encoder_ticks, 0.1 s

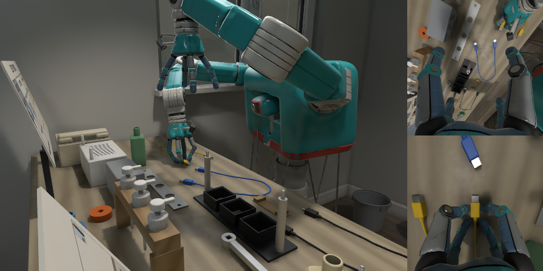R joints 102 25 -93 86 108 -62 95, 438 34 15, -9 19 -98, 94 -31 -14, 28, tips 0 -21 123, 21 0 124, 0 20 123, -20 0 123. L joints 100 60 -51 97 -70 115 -24, 440 218 285, 0 0 -100, 0 -100 0, 126, tips 0 73 123, 73 0 123, 0 -73 123, -73 0 123. Torso joints 298. Base. Camera 552 941 351, -20 -94 -27, -98 21 -1
3211,2337,990,3028,3276,1346,3127,28,0,-21,123,21,0,124,0,20,123,-20,0,123,3190,2725,1463,3150,1249,3361,1780,126,0,73,123,73,0,123,0,-73,123,-73,0,123,298,0,0,2048

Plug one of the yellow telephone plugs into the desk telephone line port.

3207,2334,987,3027,3273,1349,3126,19,0,-16,123,15,0,124,0,15,123,-15,0,123,3190,2725,1463,3149,1248,3361,1779,126,0,73,123,73,0,123,0,-73,123,-73,0,123,298,0,0,2048
